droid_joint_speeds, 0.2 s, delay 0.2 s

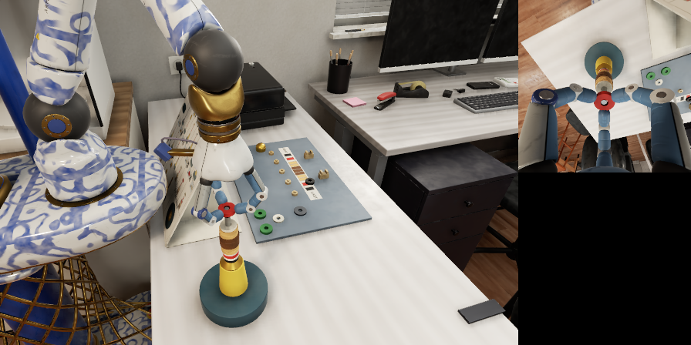R joints -8 20 -60 117 21 55 -102, 339 -256 237, 0 0 -100, 77 63 0, 25, tips 0 -21 132, 18 9 132, -18 10 132. Torso joints 578. Base. Camera 284 -670 607, 21 79 -57, 96 -27 -1

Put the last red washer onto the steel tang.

[0.09, 0.08, 0.09, 0.04, 0.10, -0.10, -0.08, 0.93, 0.000, 0.000, 0.000, 0.000, 0.000, 0.000, 0.000, 0.000, 0.000, 0.000, 0.000, 0.000, 0.00]
